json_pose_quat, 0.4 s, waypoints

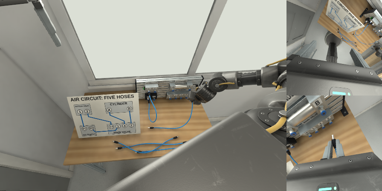R 396 -557 158, 36 -26 -90, -64 -77 -3, 12. L 451 81 677, 0 0 -100, 0 -100 0, 110. Base. Head -27 51. Camera 119 -35 808, 56 -29 -78, -46 -89 0
{"right": {"position": [0.396, -0.557, 0.158], "rotation": [0.062, 0.915, -0.334, 0.219], "gripper": 0.012}, "left": {"position": [0.451, 0.081, 0.677], "rotation": [0.000, -1.000, 0.000, 0.000], "gripper": 0.110}, "base": [0.000, 0.000, 0.000], "head": [-0.472, 0.890]}

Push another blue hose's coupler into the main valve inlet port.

{"right": {"position": [0.449, -0.520, 0.095], "rotation": [0.050, 0.946, -0.221, 0.233], "gripper": 0.000}, "left": {"position": [0.450, 0.081, 0.678]}, "head": [-0.471, 0.888]}
